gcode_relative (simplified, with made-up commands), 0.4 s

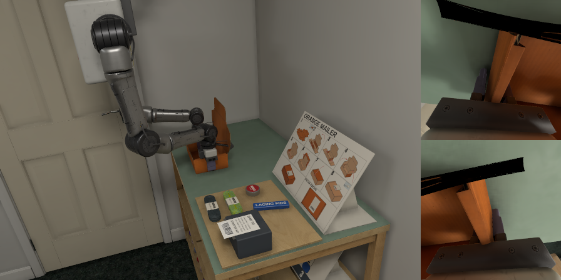R 341 -74 22, 0 -3 -100, -1 -100 3, 10. L 343 163 23, 1 4 -100, -2 -100 -4, 19. Base. Camera 106 -1311 727, 18 89 -41, 97 -24 -10

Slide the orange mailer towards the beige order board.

T1 G91 G1 X-0.2 Y-2.0 Z-1.0 A-2.6 B0.1 C-0.3 S25.4
